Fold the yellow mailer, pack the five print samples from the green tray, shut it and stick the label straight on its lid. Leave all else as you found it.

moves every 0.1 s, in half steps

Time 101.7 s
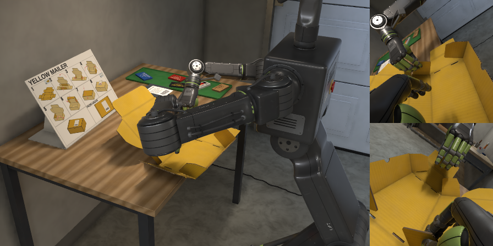C529 R507696609504599484460487409000t516538624i522550626m505550625r488548621l472549609e586655642 L496683544501600507475507404096t515512623i521395625m504394626r487393622l472397603e486618446

L480464417512472497500
L482466425510476497500
L487472441508480496500
L492480462504486498500
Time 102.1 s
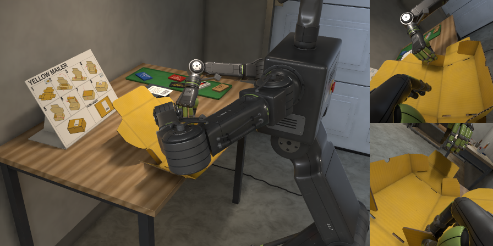C529 R507696609504599484460487409000t516538624i522550626m505549625r488548621l472549609e586656642 L492676528501599516494516401096t515512623i521395625m504394626r487393622l472397603e501614426

L497490482
hold
L502500502500500500500
Rt502534482m500492495
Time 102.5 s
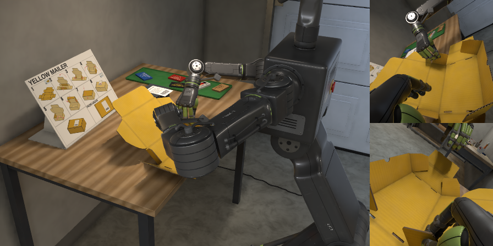C529 R507696609504599484460487409000t516538624i522550626m505549625r488548621l472549609e586656642 L492675526501599516496516401096t515512623i521395625m504394626r487393622l472397603e503614423

hold
hold
hold
R502498500
L504498500
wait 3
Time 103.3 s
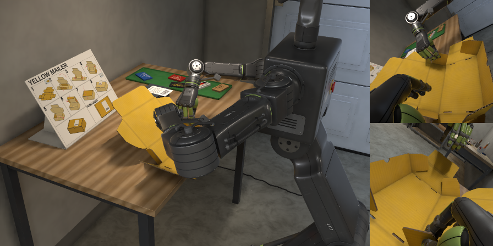C529 R507696609504599484460487409000t516538624i522550626m506550625r488548621l472549609e586656642 L492675526501599516496516401096t515512623i521395625m504394626r487393622l472397603e503614423

L504498500502500498500
L510498501508498496500
L516498499514494493500
L520496497522488491500
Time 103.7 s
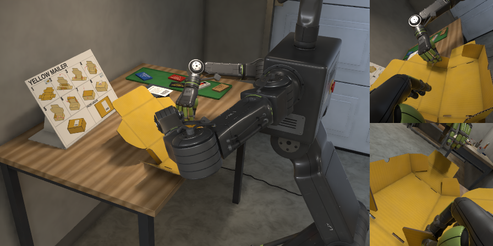C529 R507696609504599484460487409000t516538624i522550626m506550625r488548621l472549609e586656642 L494675526504597522499522403096t515512623i521395625m504394626r487393622l472397603e505614422

L516494493529480489500
L505494482530472492500
L492496470528462495500
L478502455520452499500
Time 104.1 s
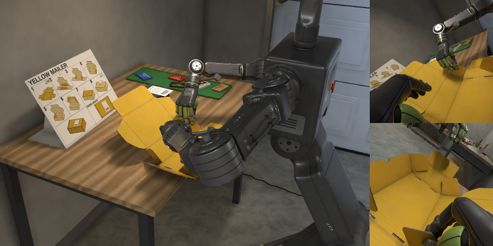C529 R507696609504599484460487409000t516538624i522550626m506550625r488548621l472549609e586656642 L495674523502590544520542412096t515512623i521395625m504394626r487393622l472397603e516613414

L467508440510446505500
L464516426500446506500
L466522418490450505500
L474520421486458505500
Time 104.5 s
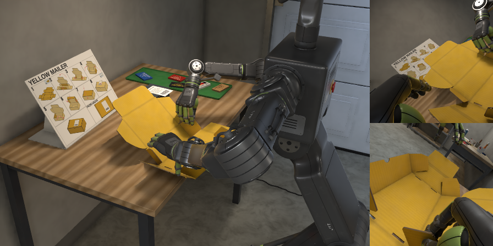C529 R507696609504599484460487409000t516538624i522550626m506550625r488548621l472549609e586656642 L486677508481589542551545427096t515512623i521395625m504394626r487393622l472397603e527605409

L484518431484468505500
L492512454488478503500
L497504478494490502500
hold
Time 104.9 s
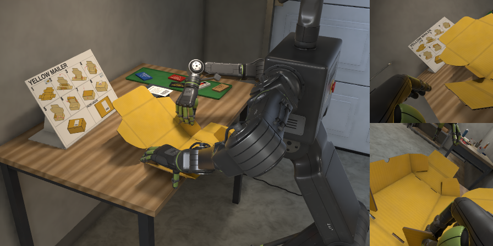C529 R507696609504599484460487409000t516538624i522550626m506550625r488548621l472549609e585656642 L483680496473591530562541433096t515512623i521396625m504394626r487393622l472397603e531601408

hold
hold
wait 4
L508516506
L513536511500498502500
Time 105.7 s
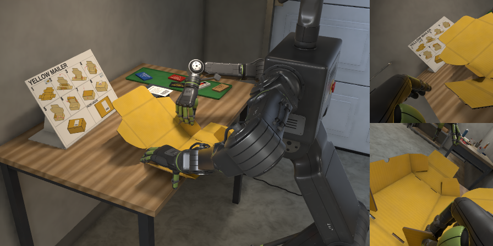C529 R507696609504599484460487409000t516538624i522550626m506550625r488548621l472549609e585656642 L483681497473591530562541433096t515512623i521395625m504394626r487393622l472397603e530602408

L513544511
Rt501534482i497477488m499492496r501494497 L513546511500498500500
L513548513
L513548513500498500500
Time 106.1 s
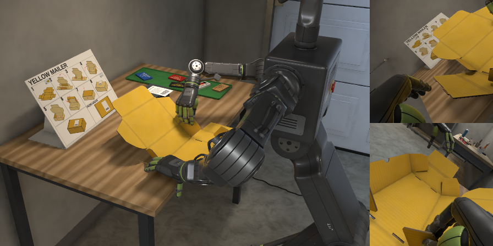C529 R507696609504599484460487409000t516538624i521550626m505550625r488548621l472549609e585656642 L486691499472591530563541434096t515512623i521396625m504394626r487393622l472397603e522610411

L515546511
Rm500493496 L513546511500498502500
L513548511
L513548513500498500500
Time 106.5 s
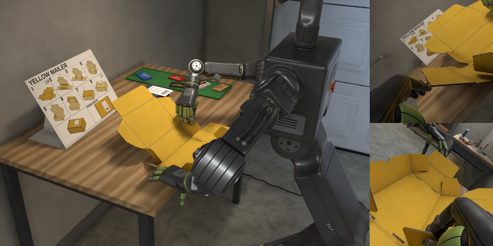C529 R507696609504599484460487409000t516538624i521550626m504550625r487548621l472549609e585656642 L489703502471591530563542435096t515512623i521396625m504394626r487393622l472397603e514618416

Rm500494497 L513546513500498500500
L513546513
L513542511500498500500
L512536509
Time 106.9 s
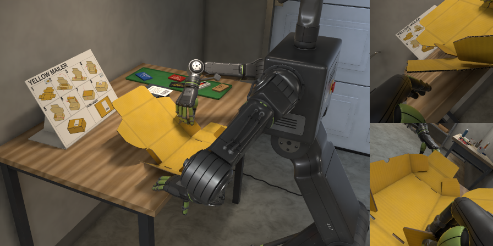C529 R507696609504599484460487409000t515538624i521550626m503550625r487548621l472549609e586656642 L491714505471591530564542436096t515512623i521395625m504394626r487393622l472397603e509628421

L508520506
L504506502
hold
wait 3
L500496500
